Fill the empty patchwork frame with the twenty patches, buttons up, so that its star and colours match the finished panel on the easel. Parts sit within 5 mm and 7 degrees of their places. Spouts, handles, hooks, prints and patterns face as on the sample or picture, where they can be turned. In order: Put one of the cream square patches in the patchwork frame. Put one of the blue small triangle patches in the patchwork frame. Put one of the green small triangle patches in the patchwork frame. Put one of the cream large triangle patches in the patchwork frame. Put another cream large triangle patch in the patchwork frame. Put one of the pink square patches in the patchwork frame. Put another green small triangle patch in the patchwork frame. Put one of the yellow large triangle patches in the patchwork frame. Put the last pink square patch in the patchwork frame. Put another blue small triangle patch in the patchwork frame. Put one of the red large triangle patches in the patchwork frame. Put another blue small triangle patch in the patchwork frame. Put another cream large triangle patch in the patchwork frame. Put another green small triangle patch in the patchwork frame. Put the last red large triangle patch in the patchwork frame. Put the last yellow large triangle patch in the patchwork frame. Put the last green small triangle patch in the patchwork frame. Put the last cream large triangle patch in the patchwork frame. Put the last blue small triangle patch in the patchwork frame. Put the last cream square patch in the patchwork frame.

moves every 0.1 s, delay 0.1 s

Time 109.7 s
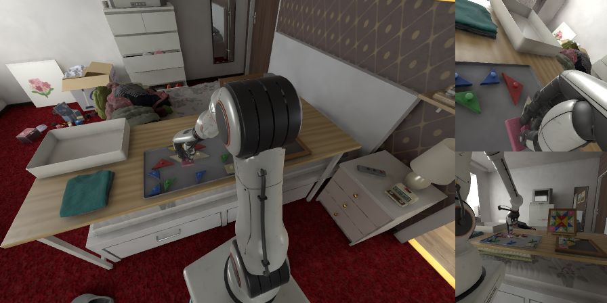C546 R455657396496600503417495556006t521552677i534580678m509579679r486559584l470557576e510533299

R544498523499514500500r500500501l500500501
R546500525500514499500
R548500526501514499500
R548500525501514499500
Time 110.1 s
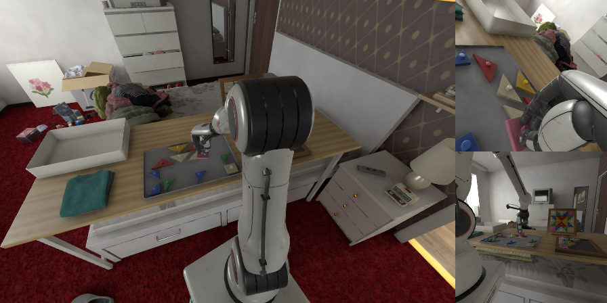C546 R474656406496600503431495572006t521552677i534580678m509579679r486558585l469557577e514534301

R547500525500514499500
R548500526500515499500
R547499525500515499500
R547499525501515499500
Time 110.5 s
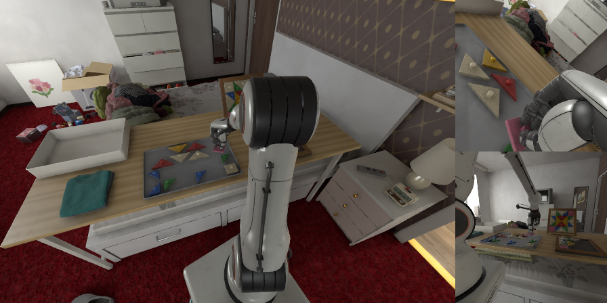C546 R495656417496600503448496586006t521552677i534580678m509579679r486559585l469557577e518535304

R547500526501514499500
R547500525500514499500
R548500525501515498500
R547499525501515498500
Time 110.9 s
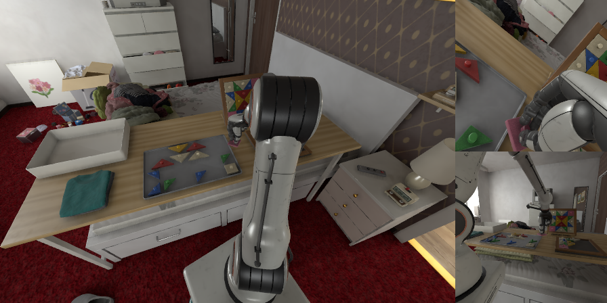C546 R516657428498600504468496595006t521552677i534580678m509579679r486559585l469557577e522537310

R547499525501515499500
R547499526501514499500
R547499526501514499500
R546499525501515499500
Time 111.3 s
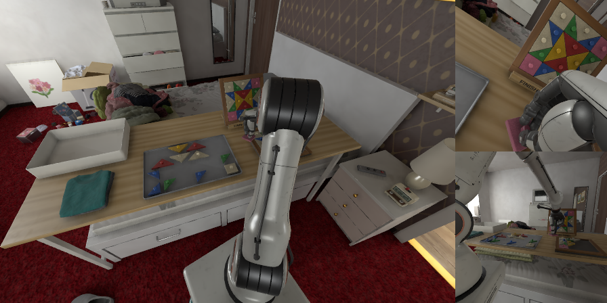C546 R537657439498600504489496599006t521552677i534580678m509579679r486559585l469557577e527541317

R547499525501515499500
R547499525501514498500
R546499525500514498500
R545500525501515499500
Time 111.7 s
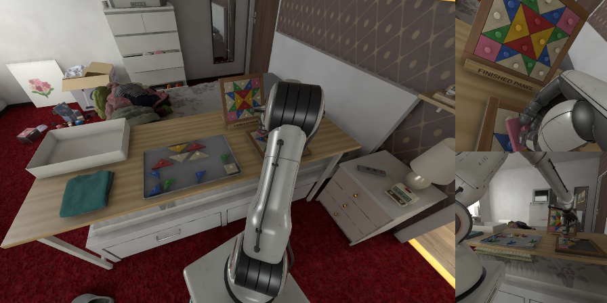C546 R558657450499600503511497599006t521552677i534580678m509579679r486559585l469557577e533548325

R547501526501515499500
R546503525501514499500
R544506524501514498500
R540508522501514498500
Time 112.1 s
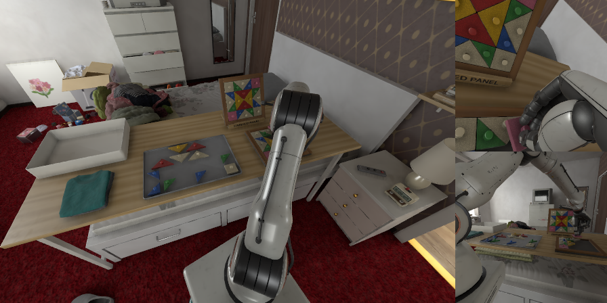C546 R578659461500600503532497595006t521552677i534580678m509579679r486559585l469557577e539558335

R532507518501512498500
R523506512501510498500
R512503507501507499500
R505502504501504499500
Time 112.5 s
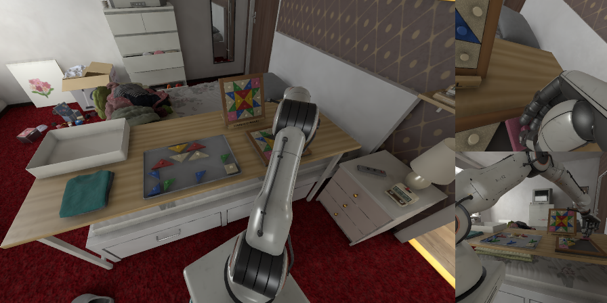C546 R589662466501600503547497588006t521552677i534580678m509579679r486559585l469557577e543566340

R501500501
hold
hold
hold
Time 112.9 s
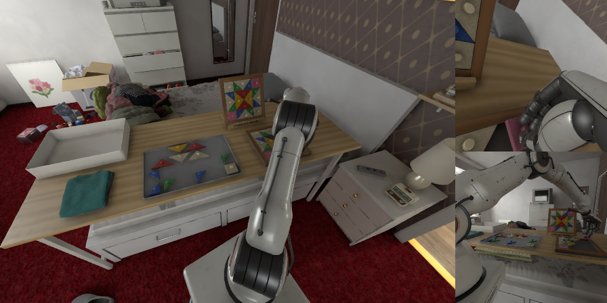C546 R590662467502600504548496588006t521552677i534580678m509579679r486559585l469557577e543566341

hold
hold
R498498498
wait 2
R500499499
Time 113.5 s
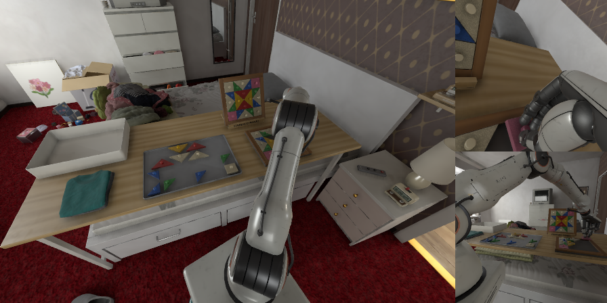C546 R590662467502600504547496588006t521552677i534580678m509579679r486559585l469557577e542566341

hold
R499500499
R499502498
R499505498501499499500
R499507498
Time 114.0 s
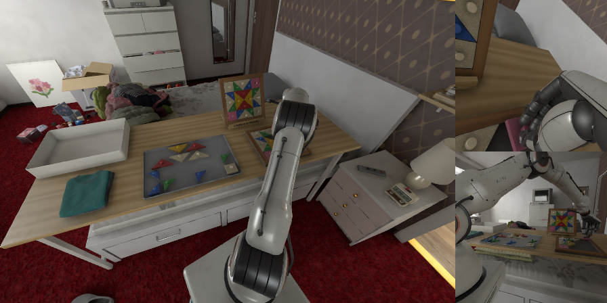C546 R589663467502600504547495588006t521552677i534580678m509579679r486559585l469557577e542566341

R498508498
R499508499
R500506499
R500504500
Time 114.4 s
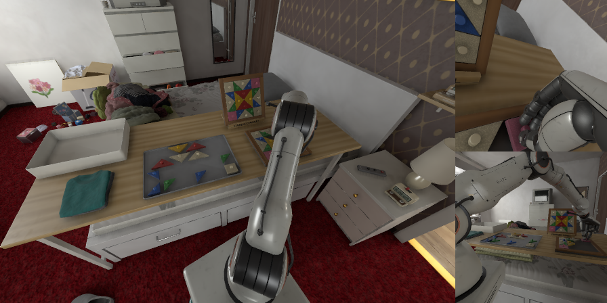C546 R589667467502600505547495588006t521552677i534580678m509579679r486559585l469557577e542567341

R500503500
R499502501
R500501501t500502499m500499499
R500501500t500501500i500499500m500499500
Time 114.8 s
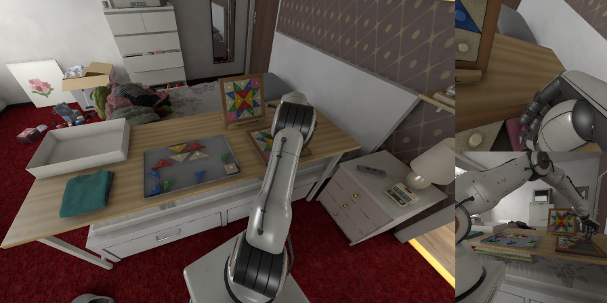C546 R589669468502600505547495588006t521552677i534580678m509579679r486559585l469557577e543568342

R500502498t500499500i500501500m500501500
Rt500498500i500502500m500502500
Rt500497500i500503500m500503500
Rt500496500i500504500m500503500
R499499498t500494500i500504500m500504500
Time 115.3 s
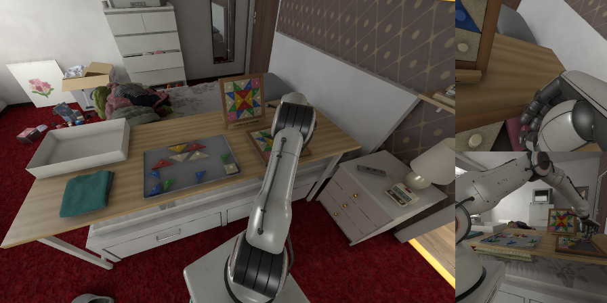C546 R589669468502600505547494588010t522551676i534583678m509582679r486559585l469557577e543569342

R499498498t500493501
Rt500494501
R500498499
hold
hold
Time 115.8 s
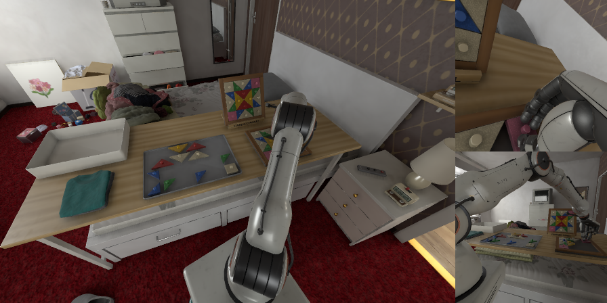C546 R589669468502600505547495588019t522544677i534585678m509585678r486559585l469557577e543568342

R500495499t500497500i500503500m500504500r500499502l500499502
R499491499500499500500r500500503
R497484498t500500499i500502500m500503500r500500503l500500504
R494480496500498500500t500502500r500500503l501500502
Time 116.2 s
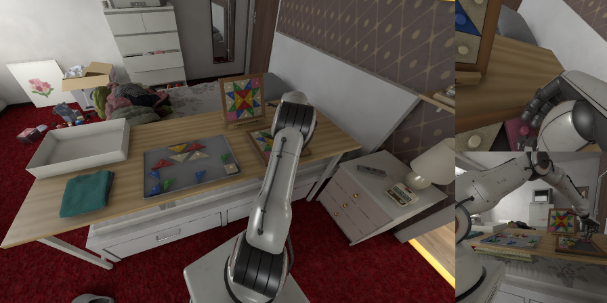C546 R589666467502600505546495589025t521542677i534588678m509589678r486558588l469557580e542567341

R487479492500495499500t500503500r500500503l501500502
R479482488500492500500m500499499r500500503l500500502
R467488483500488500500r500500503l500500502
R460494479500485500500
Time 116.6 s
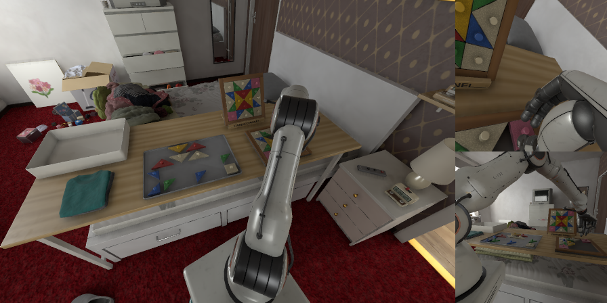C546 R580658463503600505535494593022t522545677i534588678m509588678r486558592l469557583e539559336

R454498476499483501500r500499502l501499501
R453498475499482501500l501499501
R452499475499481501500
R451499475499481501500l500500501
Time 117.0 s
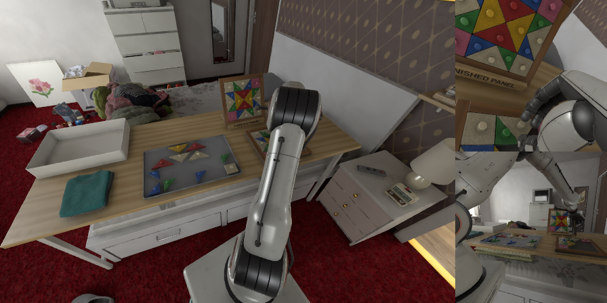C546 R559658453502600505509494599021t522545677i534588678m509588677r486557594l470556584e533549327

R451499476499482501500
R450499475499482502500
R450499475499482502500
R452499475500481501500
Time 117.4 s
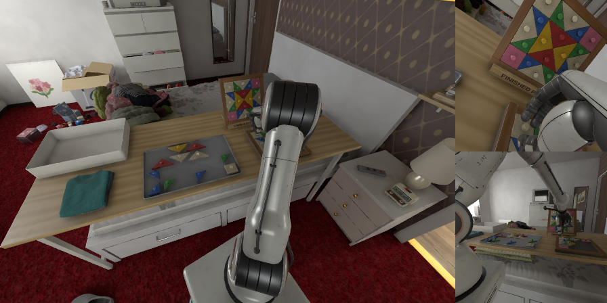C546 R538658443501600505482495598021t522545677i534588678m509588677r486557594l469556585e528544321

R451499475499481501500
R451499476499482502500
R451500476499482502500
R451500475499481501500
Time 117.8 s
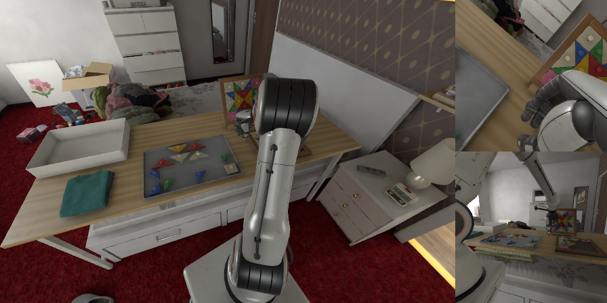C546 R517658433500600505456495590021t522545677i534588678m509588677r486557594l469556585e523540316

R451499475499481501500
R452499476499482502500
R451500475499482502500
R451500475499482501500
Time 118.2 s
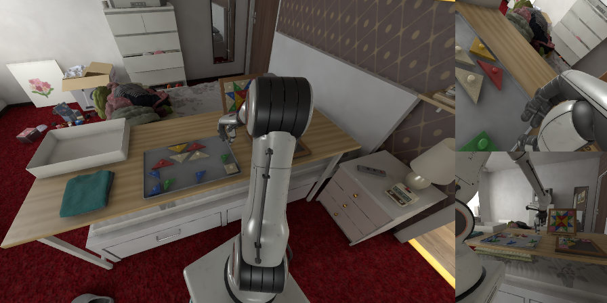C546 R496658423498600505433496574021t522545677i534588678m509588677r486557594l469556585e519538313

R451499476499481501500
R451499476499481501500
R451499475499482501500
R451499475499482501500
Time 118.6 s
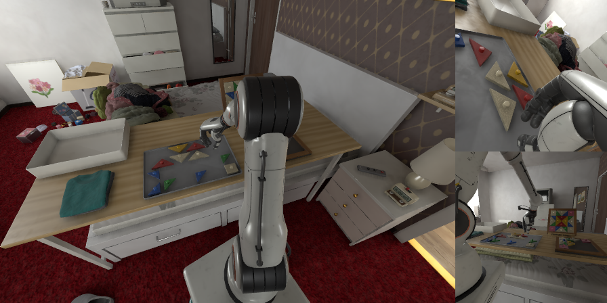C546 R474658413498600504415496553021t522545677i534588678m509588677r486557594l469556585e514538311

R452499476499482501500
R452500476499481501500
R452500476499481502500
R451499475499482502500
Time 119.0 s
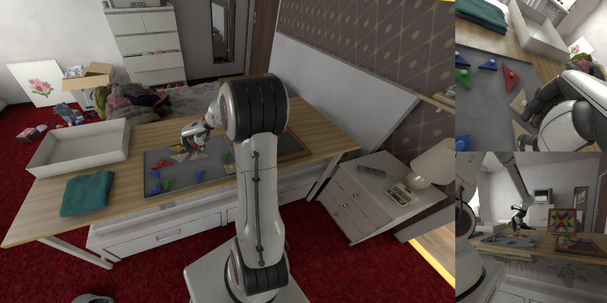C546 R453658403497600503404496527021t522545677i534588678m509588677r486557594l469556585e508539313

R451499475499482501500
R452500476499482501500
R452502476499482501500
R452504476499482501500
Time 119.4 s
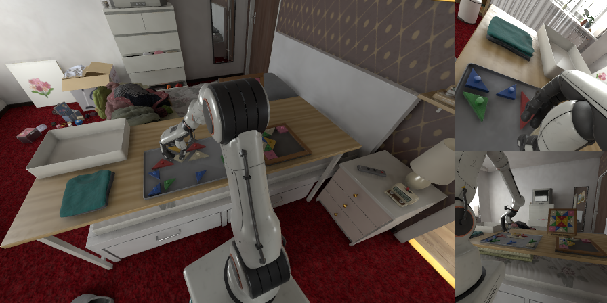C546 R432659393497600501400497500021t522545677i534588678m509588677r486557594l469556585e500542315

R454507477499482501500
R459509479499483501500
R467509483499485501500
R476507487500488501500
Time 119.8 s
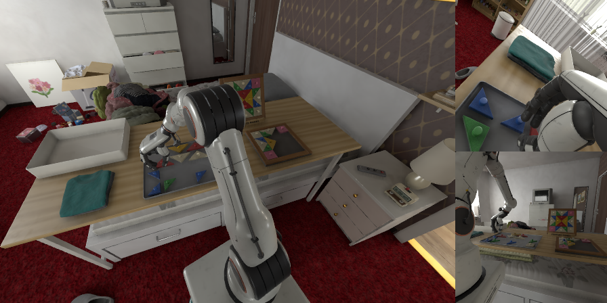C546 R414662384497600499403497475021t522545677i534588678m509588677r486557594l469556585e491547320

R486505492500492501500
R494503496499495502500
hold
hold
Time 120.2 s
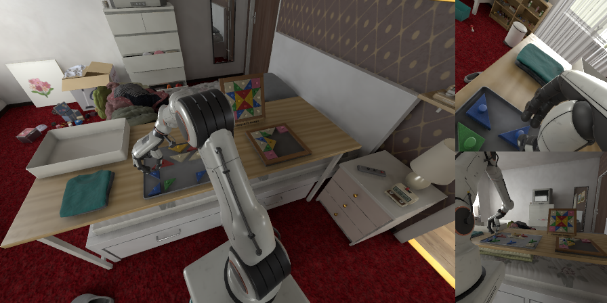C546 R410664382496600499406496466021t522545677i534588678m509588677r486557594l469556585e488550322

hold
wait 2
R502499500
hold
R502499500
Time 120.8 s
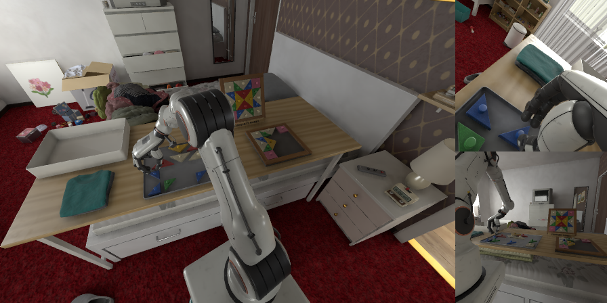C546 R410664382496600498406495467021t522545677i534588678m509588677r486557594l469556585e488550322

hold
hold
R500504500
R500510501t500502500i500498500m500498501
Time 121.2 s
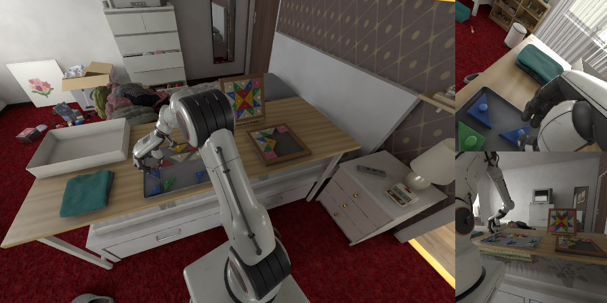C546 R410665382496600498406495467021t522545677i534588678m509588677r486557594l469556585e488550323

R500513501t500504499i500498499m500499500r500500499l501500499
R501513501501500500500t500502500i500498500m500499500r499500500l501500500
R501510500m500499500
R501506499
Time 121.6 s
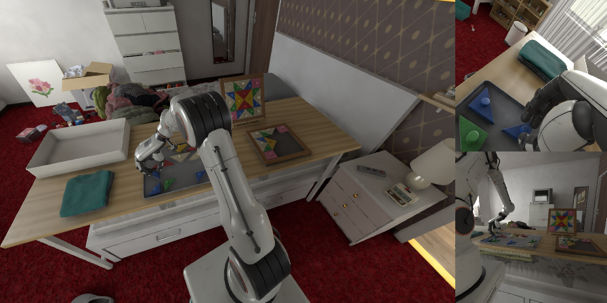C546 R410671383496600499406496466017t522548677i534586678m509586678r486557594l470556584e487552325

hold
hold
hold
Rt500505500i500494500m500495500
hold
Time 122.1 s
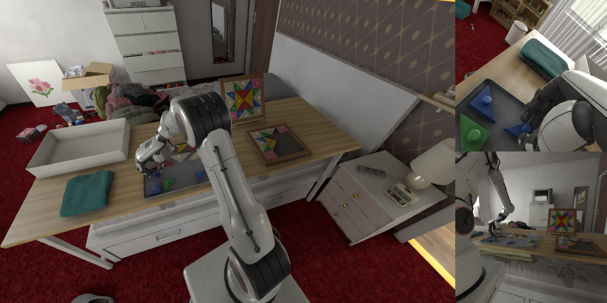C546 R410671383496600499406496466015t522548677i534585678m509585678r485557594l470556585e487552325

Rt500505500i500494500m500494500
Rt500505500i500494500m500494500
Rt500500499i500494500m500499500
Rt500504499i499498499m500498499r500500499l500500499
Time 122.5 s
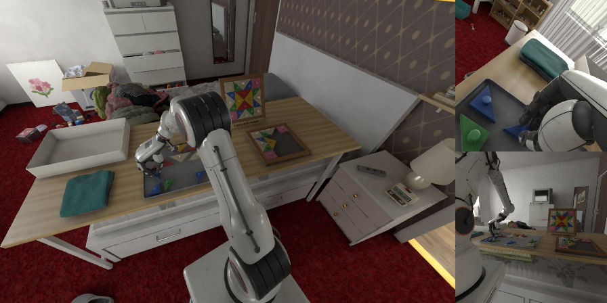C546 R410671383496600499406496466006t522551677i534578679m509580679r485557594l470556585e487552325

R501500500t500508497i499498498m499497497r500500496l500500496
Rt501508498i499500499l501500496
Rt501505498m500498499r500500496l501501496
Rr500501496l501501497
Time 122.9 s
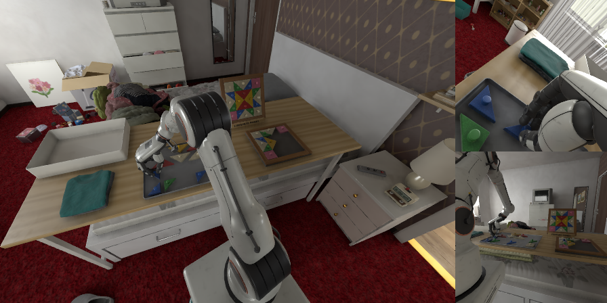C546 R410671383496600499406496466006t522553676i534579678m509580678r486557590l470556581e487552325

Rt500504499i499497499l500501497
Rr500501497l500501497
Rt500505499r500501497
R501496499i500498499r500502498
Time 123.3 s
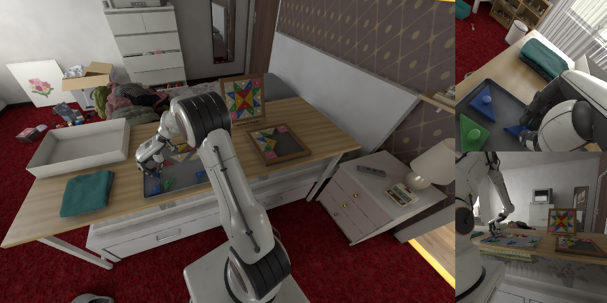C546 R410671383496600499406496466006t521552677i533579678m509580678r486558585l469558577e487552325

R501492499t500504499
R502484500m500498499r500501500
R504476501500501500500r500500501l501499501
R510471504500503500500
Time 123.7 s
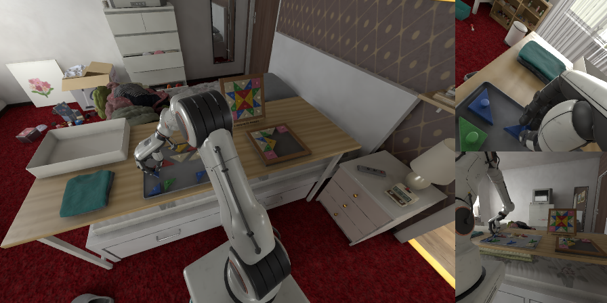C546 R410665383496600499406496467006t521552677i534579678m509580678r486559585l469558577e489550322

R518473508500504500500
R528479513499507500500
R537488517499510500500
R544495520500511500500
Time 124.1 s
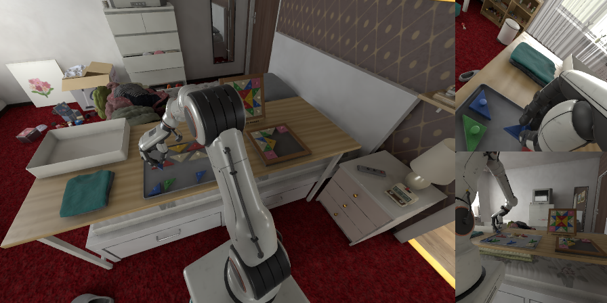C546 R421656388495600499403495477006t521552677i534579678m509580678r486559586l470557578e496545319

R548499522500512499500
R548499522500512499500
R548499522500513499500
R548500522500513499500
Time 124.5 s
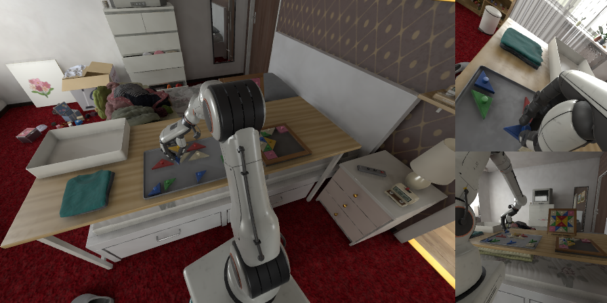C546 R442656398495600500400495496006t521552677i534579678m509580678r486559586l470557578e504542318

R548500522500512499500
R549499523500512499500
R549499523500513499500
R548499522501513499500
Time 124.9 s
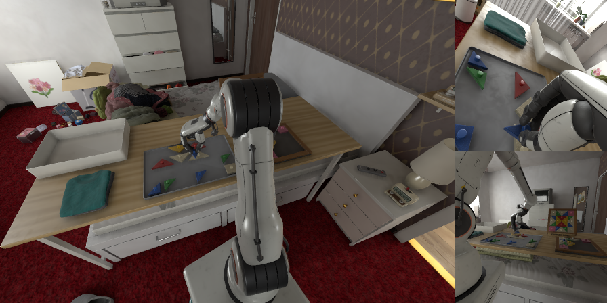C546 R464656408495600500401495515006t521552677i534579678m509580678r486559586l470557578e512542319

R548499522501512499500
R549499522500512499500
R548500522500513499500
R547499522501513499500
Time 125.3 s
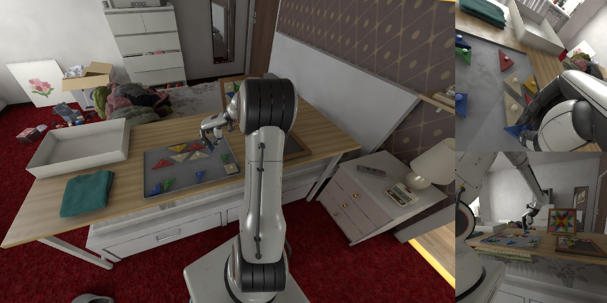C546 R485656417495600501406495534006t521552677i534579678m509580678r486559586l470557578e518543320

R548499522501512499500
R548499522501512499500
R548499522500513499500
R548499522500513499500
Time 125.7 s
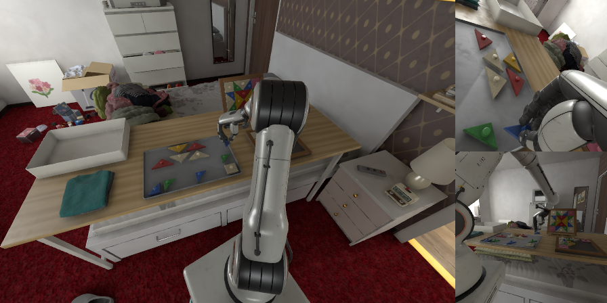C546 R506656427495600502414495552006t521552677i534579678m509580678r486559586l470557578e525545323

R547500522501512499500
R547499522501512499500
R547498522501513499500
R547498522501513499500
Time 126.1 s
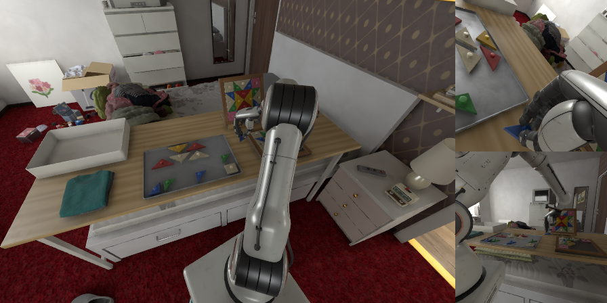C546 R527656437496600502426495567006t521552677i534579678m509580678r486559586l470557578e532549327

R548499522501513499500
R547499522501513499500
R546499522501513499500
R547500523501513499500
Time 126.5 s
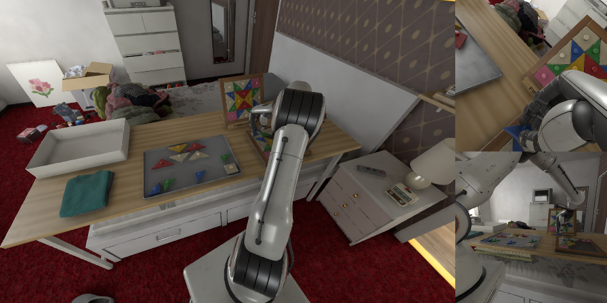C546 R548656446496600503440496580006t521552677i534579678m509580678r486559586l470557578e540555332

R547502523501512499500
R546505522501512499500
R543507520501513499500
R536507517501512499500
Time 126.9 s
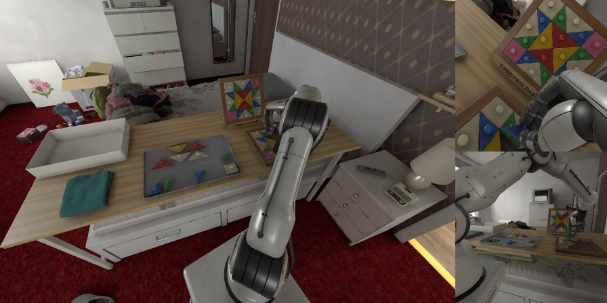C546 R569659456497600503457496590006t521552677i534579678m509580678r486559586l470557578e547564337

R527506513501509499500
R518505509501507498500
R508503505502505498500
R501500502
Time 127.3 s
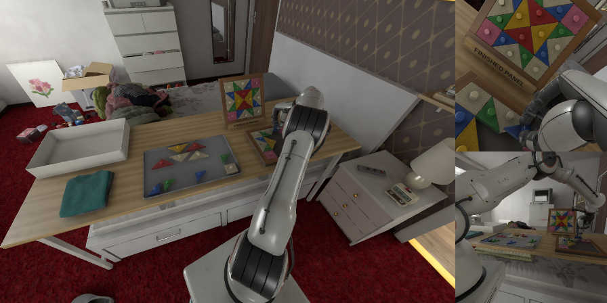C546 R578661460498600504467496594006t521552677i534579678m509580678r486559586l470557578e550569339

R499499500
hold
hold
hold
hold
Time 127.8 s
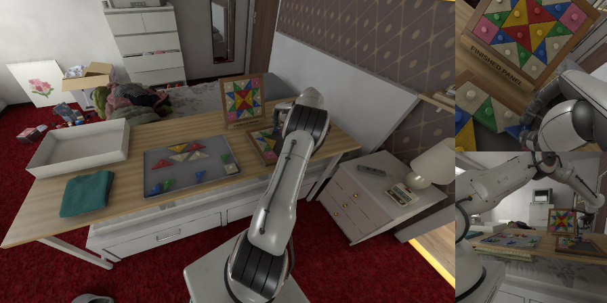C546 R578662460499600505467495594006t521552677i534579678m509580678r486559586l470557578e550569339

hold
R498498498
hold
hold
hold
